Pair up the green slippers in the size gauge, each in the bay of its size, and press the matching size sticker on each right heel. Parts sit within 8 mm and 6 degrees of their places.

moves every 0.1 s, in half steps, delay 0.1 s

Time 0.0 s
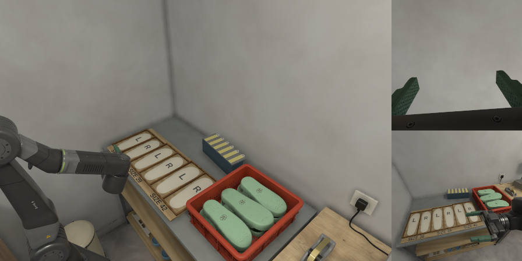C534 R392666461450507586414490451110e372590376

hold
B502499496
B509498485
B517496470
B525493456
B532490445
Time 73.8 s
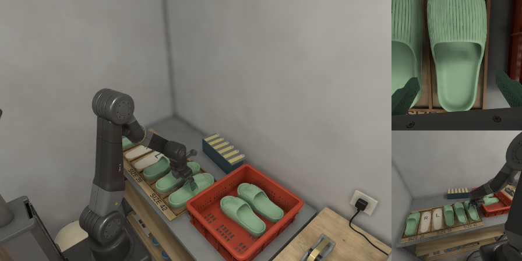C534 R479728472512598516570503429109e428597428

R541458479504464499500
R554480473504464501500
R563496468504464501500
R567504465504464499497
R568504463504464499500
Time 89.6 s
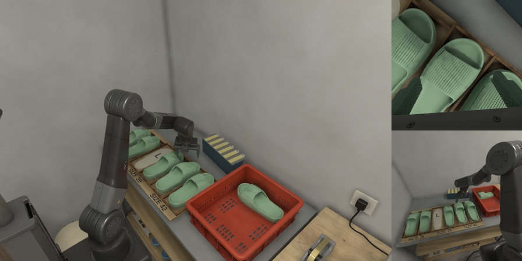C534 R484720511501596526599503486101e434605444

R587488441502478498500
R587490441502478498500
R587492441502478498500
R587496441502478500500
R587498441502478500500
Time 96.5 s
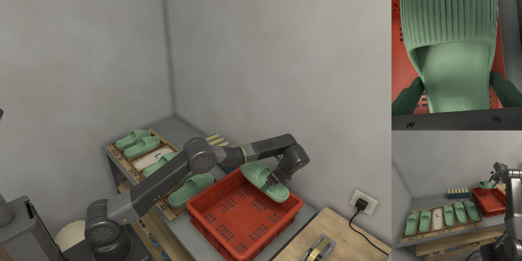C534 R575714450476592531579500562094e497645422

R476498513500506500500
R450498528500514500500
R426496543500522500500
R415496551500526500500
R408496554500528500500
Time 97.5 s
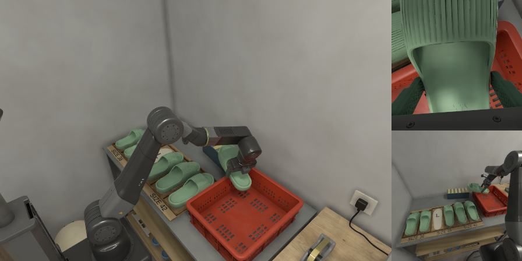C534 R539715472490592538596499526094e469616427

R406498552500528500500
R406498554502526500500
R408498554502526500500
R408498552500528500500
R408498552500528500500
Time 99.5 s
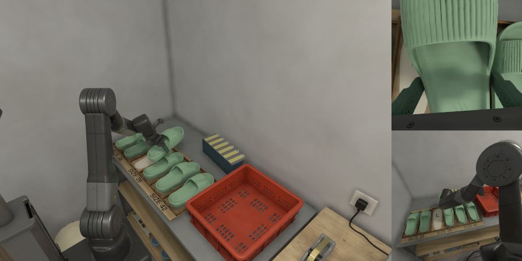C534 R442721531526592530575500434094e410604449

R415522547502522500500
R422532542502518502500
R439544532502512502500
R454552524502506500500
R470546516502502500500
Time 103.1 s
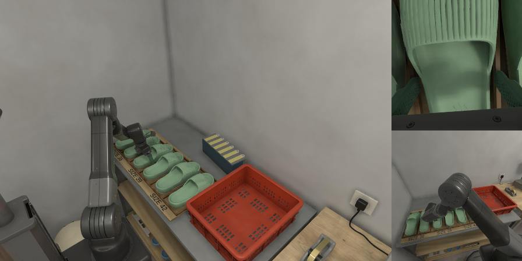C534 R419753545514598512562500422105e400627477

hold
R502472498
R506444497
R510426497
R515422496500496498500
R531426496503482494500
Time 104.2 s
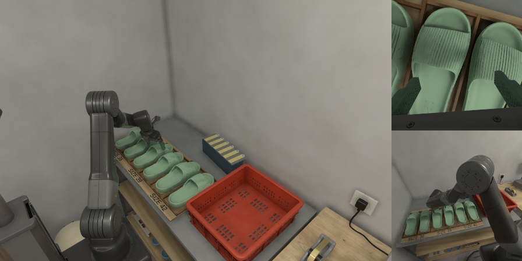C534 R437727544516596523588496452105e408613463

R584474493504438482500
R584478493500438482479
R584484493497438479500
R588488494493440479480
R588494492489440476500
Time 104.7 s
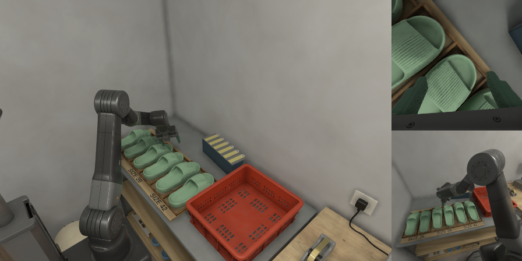C534 R459722543516593533598481508074e418610458

R588496492487442474482
R590496492487442474500
R590498492487442474481
R592500492485442474500
R594498492483442474500
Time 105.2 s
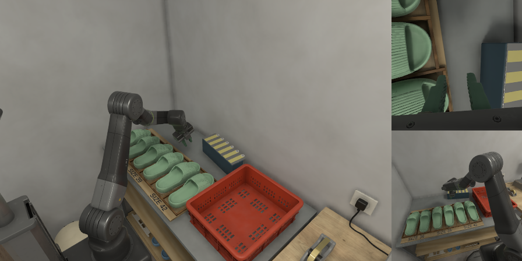C534 R484722541519593531572465560029e430614459

R600500491481444475500
R604502492479444475500
R606504490479444473500
R608504490477446473500
R610504490477446473500
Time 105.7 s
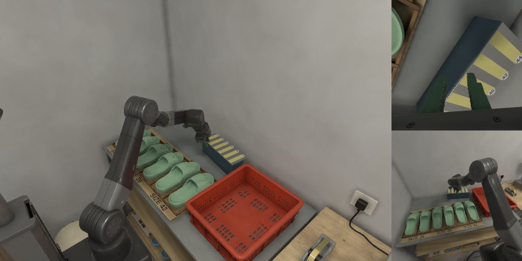C534 R512722539526593525522469592029e442621463

R612504491475446474500
R612504491475446473500
R610504492477448473500
R602506493481450475500
R590508494485456480500
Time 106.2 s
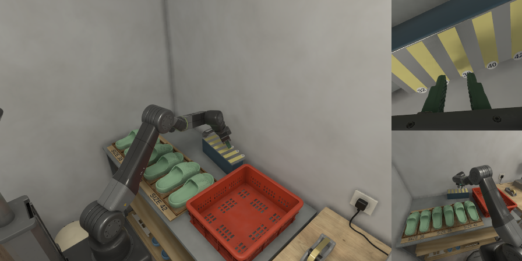C534 R542724537537591520470492595029e457634467

R563510494492466485500
R537510497499478492500
R517506496503488496500
R504500499
hold
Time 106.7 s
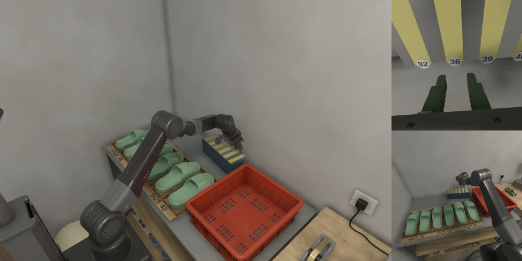C534 R555727536540588525448500585029e465641467

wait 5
R496498497
hold
hold
hold
R504512501498500500500
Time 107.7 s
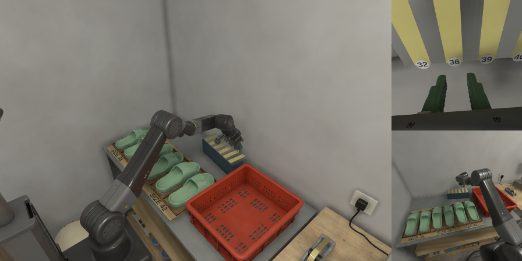C534 R554727536540588525448500585029e464641467

R508522501
R504524501
R500516498
R498512498
R498512498
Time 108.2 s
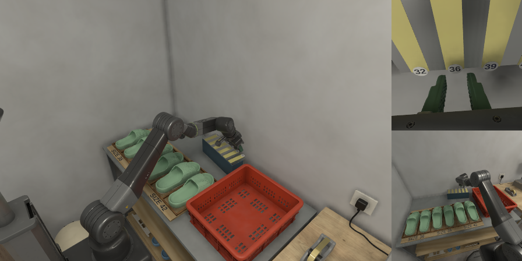C534 R555732537540588524448501585029e466644468

hold
R498502498
hold
hold
R497498496
R495496493500500500488
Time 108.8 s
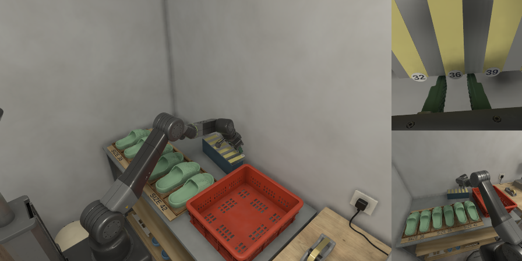C534 R555733536541588524448501585029e466645468

hold
hold
hold
hold
hold
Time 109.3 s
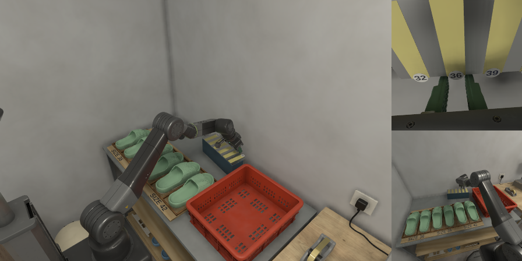C534 R554733536540588524448501585019e466644468

hold
hold
R498496498
R497494496
hold
R496494497
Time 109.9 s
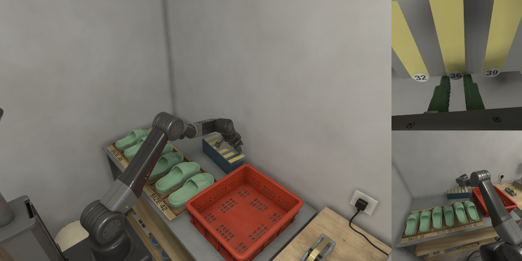C534 R554733536541588524448501585019e466644468

R495488495
R491480495
R482464498500502502500
R469454502501504504500
R445460507509518511500
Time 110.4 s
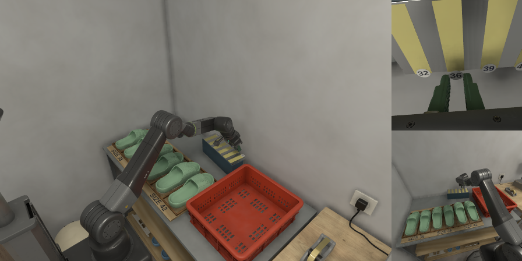C534 R552729535540588524449500586019e464640467

R420476510515534520500
R404490511519544527500
R397496513520548529500
R395498512520552529500
R395498512520552529500
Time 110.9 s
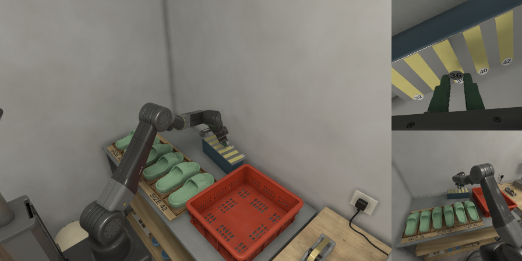C534 R531723539531592525479481596019e453630465

R395498514520552529500
R395498514518554529500
R393498514516554528500
R393498512515556526500
R393496512515556526500
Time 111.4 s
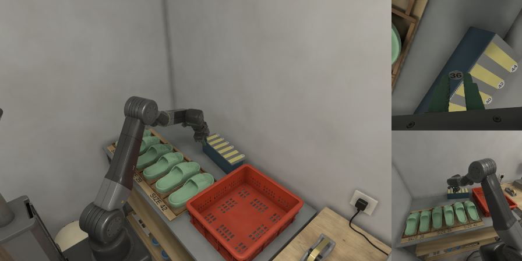C534 R503723543521593529534465587019e441621464

R393498514515556526500
R393500514513556526500
R393500514509556525500
R393502512503558523500
R393506512495558522500
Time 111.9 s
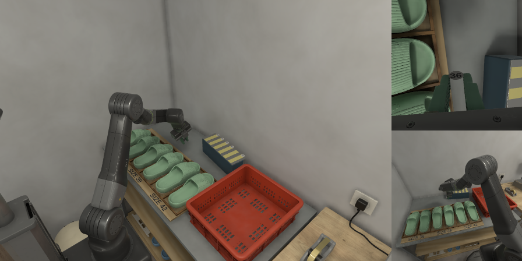C534 R474723548515594532580470553019e427616463

R393508512485556520500
R397510513477554519500
R400512511469552520500
R402512509465550520500
R402512509465548520500
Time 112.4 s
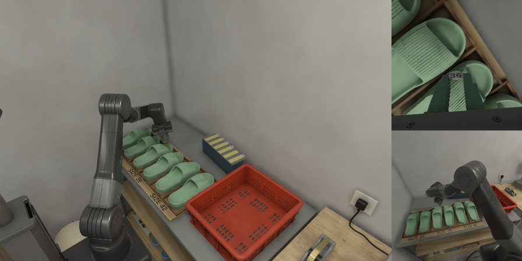C534 R446726552509599510599491508019e415621471

R402512509465548520500
R400512511465550520500
R399512513463550519500
R399510513463548519500
R399510513465548520500
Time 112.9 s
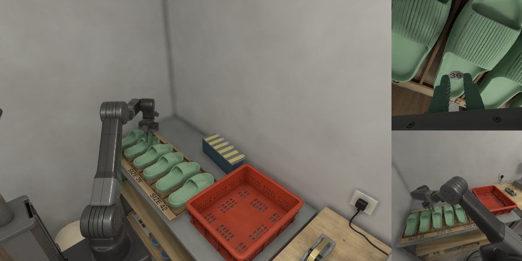C534 R419729556488597477593503463019e408638485

R401516513467548520500
R410528512471544518500
R426542510480536513500
R445552507489528509500
R465548503495520505500
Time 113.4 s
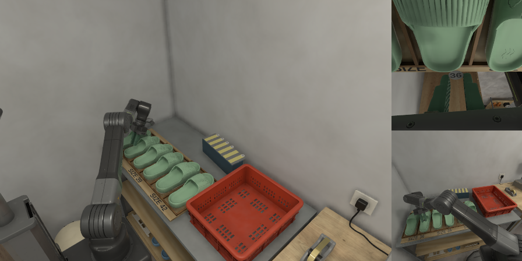C534 R394736560462584462570500429018e404656495

R482536502499512504500
R492518499
hold
hold
R500496498500500500500
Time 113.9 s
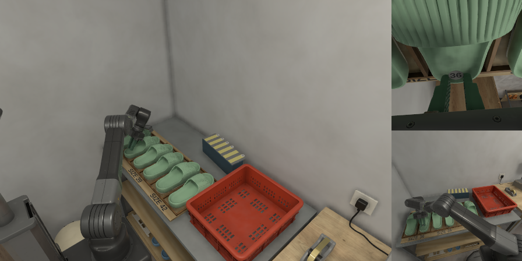C534 R389745561456582464563500422018e403660497

hold
R500498498
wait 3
R503498496
hold
R500498498
hold
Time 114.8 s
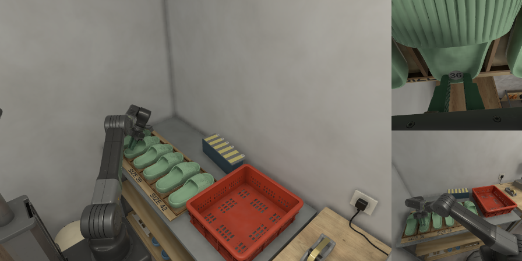C534 R389744561456582464563500422018e403660497

hold
R499512496
R497524496
R496526497
R498516498
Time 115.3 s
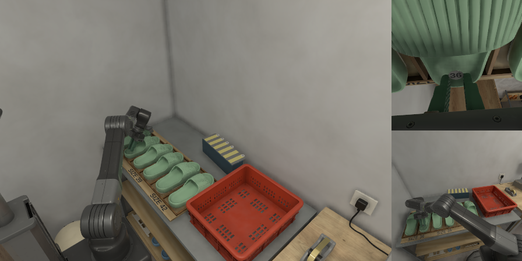C534 R389747561456582464563500422018e403661497

R498506498502500500500
R499500496502500500510
hold
R500498498
hold
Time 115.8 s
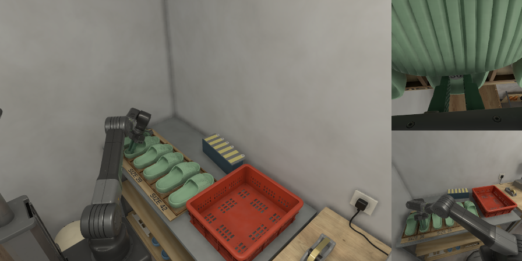C534 R389750561455582465563501422018e403662498

hold
hold
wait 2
R501490496507500491500
R500484498515500482472
R500486498519500478500
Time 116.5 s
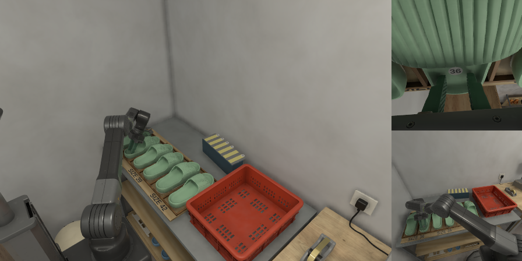C534 R389749561459585467563500422028e402660497

R502496500517500478500
R504498501517500478500
R504500503517500480500
R504500501517500480500
R504502501517500478500
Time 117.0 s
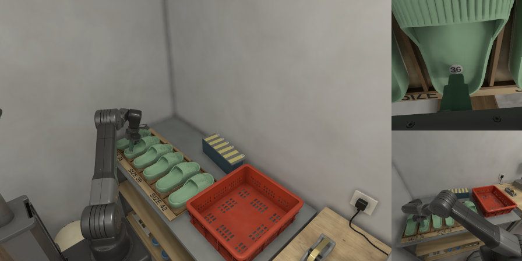C534 R390748562477595481563500422000e397649491

R504500501517500478500
R504500503517500480500
R504500503517498480500
R504500501517500480500
R504504499512500487500
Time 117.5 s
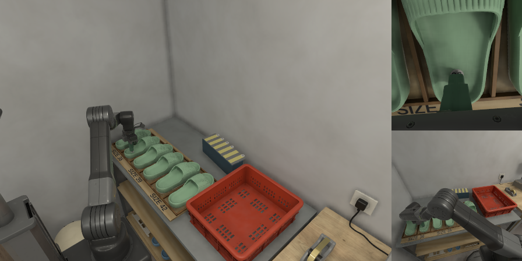C534 R391749563496600496563500422000e391642487

R502510498507500493500
R502514498
R500514498
R500508498
hold
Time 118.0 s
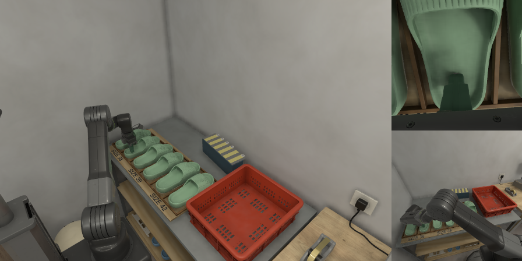C534 R391751563501600501563500422000e389641486

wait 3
R504482499
R508456497
R512428498
R519420494500496500500
R533424494504484497500
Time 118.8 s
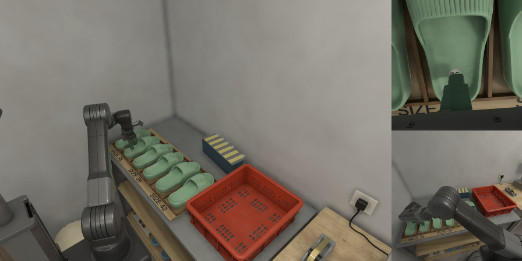C534 R393743563501600501563500422000e390637483

R551436493511472491500
R570452491516458488500
R584464491520446485500
R588472490520442483500
R588472490520442483500
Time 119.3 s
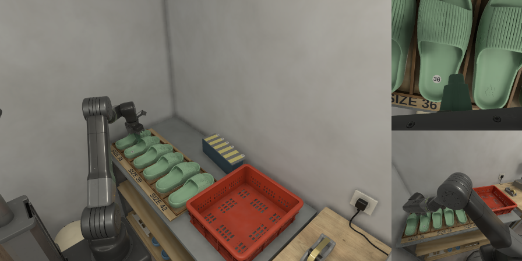C534 R408728561507599513584501445000e397624474

R588474490518442482500
R592476490515440482510
R594480488509440481508
R596486489503440478512
R598490489497440475500
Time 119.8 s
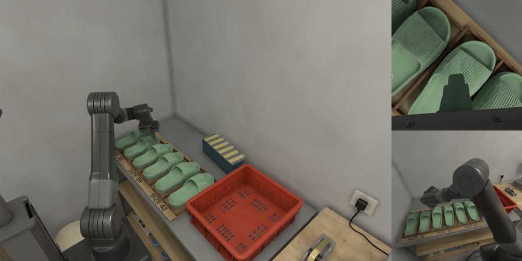C534 R433722559510594532599490497008e408615465

R600494489493440475509
R600496489492442473500
R601498487490442472509
R603498487488444472500
R607498486488444472500
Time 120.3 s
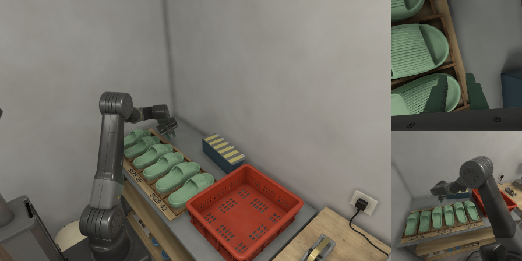C534 R460721556514593533581470550026e420616465

R609500486486444470500
R611500486484446470500
R611502486482450471500
R613502487481452473503
R611502485479454473500
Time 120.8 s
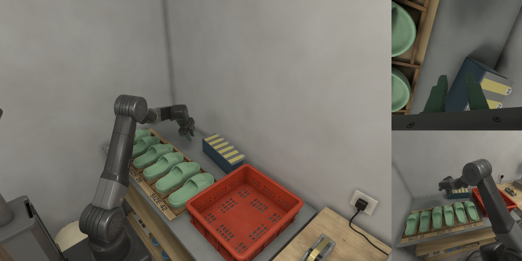C534 R489721553523593528536465586026e433622468

R613502485480456471500
R611502486482456471500
R612502489482456471500
R612502489480456471500
R611502486480456471500
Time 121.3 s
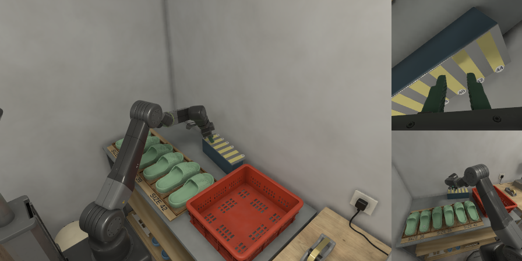C534 R520723549535591523489480597029e446631471

R605504488483458474500
R594506490487462476500
R570510491492470485500
R543512494499478492500
R521506497
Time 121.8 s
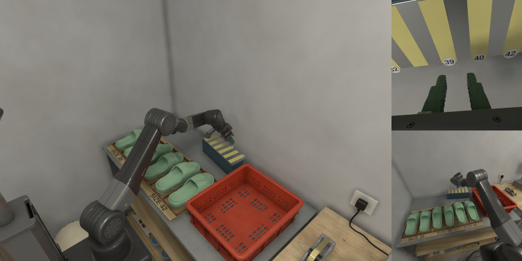C534 R546725547546586524453500588029e458641472

hold
R498498498500500500500
hold
R498498498
hold
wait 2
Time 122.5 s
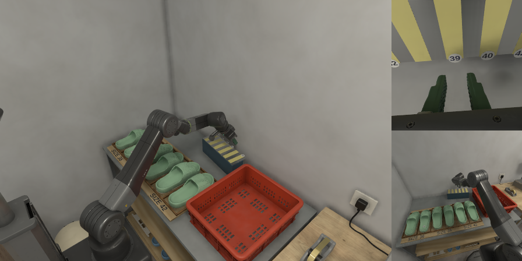C534 R548726546546585527449500586029e460642471

R496498497
hold
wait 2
R502514500
R506528501500498500500
R504528501
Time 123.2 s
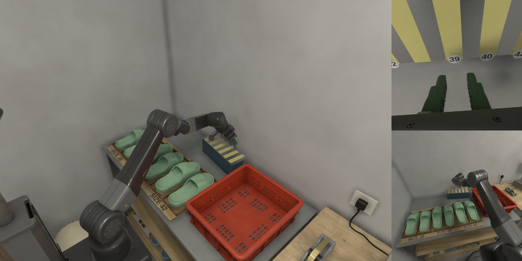C534 R548727547546585527449500586029e460643471

R500516498
R498514498
R498514498
R498508498
hold
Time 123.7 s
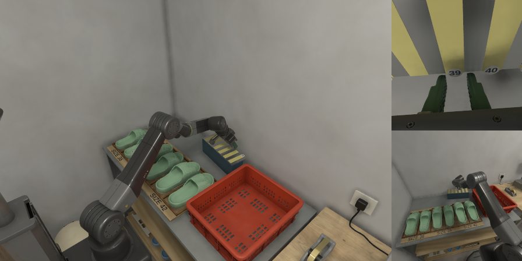C534 R549733547545585527448501585029e461646473

hold
hold
R499498496
R497498494502500500489
R497496494
hold
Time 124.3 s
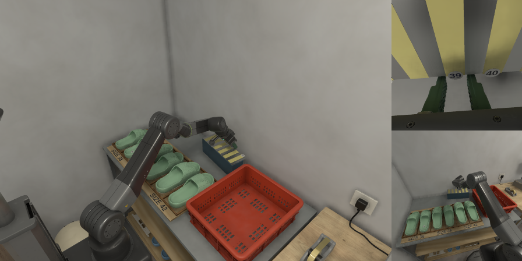C534 R548733546545585528448500585029e461645472

hold
R498498498500500500497
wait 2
R499498496500500500496
R499496496500500500509
R497494496
R495492495
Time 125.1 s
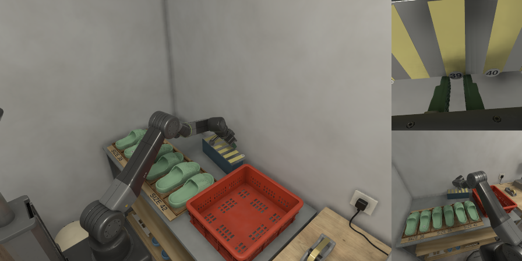C534 R548733546545585528448500585018e461645472

R493488495
R491482493
R485464492
R477452491502504502500
R461460487506518513500
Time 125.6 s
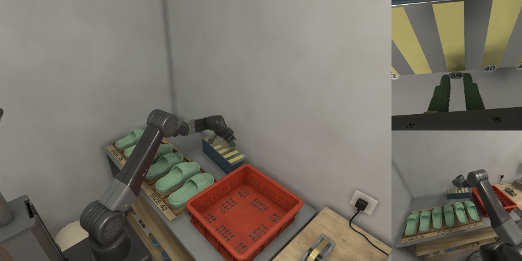C534 R546729545545585528448500585018e459641471

R446476483511532522500
R434488479516542528500
R426494478520546533500
R425498476520548535500
R424498478520550535500
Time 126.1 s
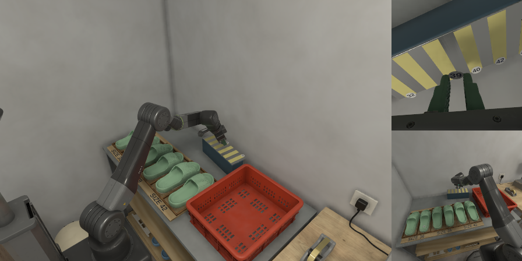C534 R531723541536589527477480595018e452630466

R424498478518550533500
R424496478518552529500
R422498478517554526500
R421498475517554524500
R423498476515556524500
